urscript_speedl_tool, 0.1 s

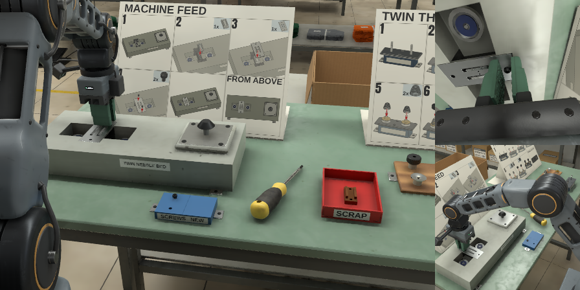R -249 442 947, 0 100 0, 19 0 98, 13. Base. Camera 516, -1 48 88, 100 1 0

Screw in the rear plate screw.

speedl(in_tool([0.000, 0.000, 0.000, -0.01, -0.02, -2.06]), a=5)
rq_move(219)
set_base([0.000, 0.000, 0.00])
